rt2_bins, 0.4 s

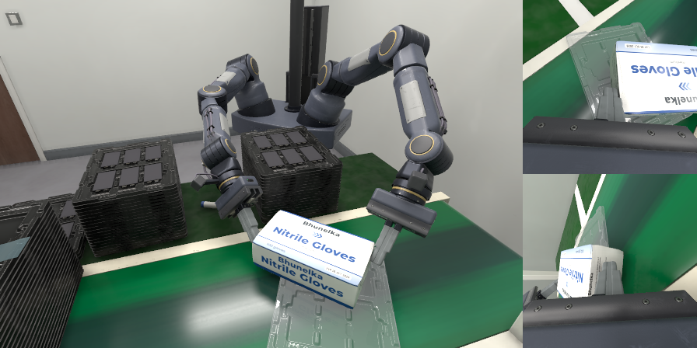R 731 248 809, 47 72 -50, 14 -63 -77, 0. L 684 491 819, 68 -18 -71, -15 -98 10, 0. Camera 1129 506 1240, -74 -44 -51, -49 87 -3

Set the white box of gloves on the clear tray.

0 128 128 124 128 128 128 255 128 128 124 128 128 128 255
